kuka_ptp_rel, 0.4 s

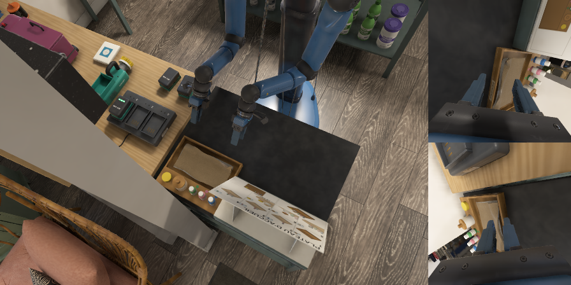R joints -4 5 114 -2 -81 -86, 581 -188 973, 62 0 -79, -79 1 -62, 18. L joints -27 11 105 -16 -82 -66, 581 30 971, 61 0 -79, 79 0 61, 55. Torso joints 723. Base. Camera 1029 385 2278, -27 -31 -91, -49 86 -14

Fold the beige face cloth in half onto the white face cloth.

R: PTP_REL {A1 -0.57, A2 -3.11, A3 9.91, A4 -0.16, A5 -9.78, A6 0.11}
R: GRIP(59.6)
L: PTP_REL {A1 -2.59, A2 -2.19, A3 9.18, A4 -0.29, A5 -10.44, A6 -0.01}
L: GRIP(60.2)
